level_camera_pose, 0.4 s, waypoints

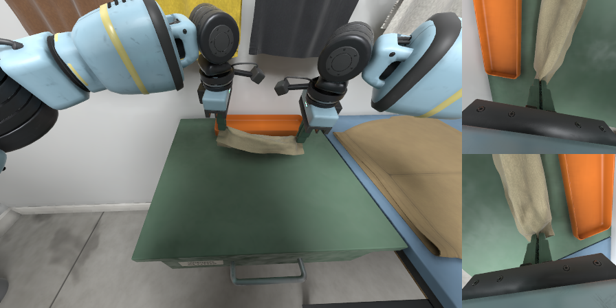R 193 267 333, 3 98 17, 11 -17 98, 3. L -25 246 362, 3 98 17, -12 18 -98, 2. Base. Head 0 45. Camera 1154, 0 71 71, 100 0 0
R548567333503598517511483598003 L494562340503598517488518402002 B500500500 E500500

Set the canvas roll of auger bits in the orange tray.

R551565372498588547498453588000 L497560369500588547502547412000 E500499
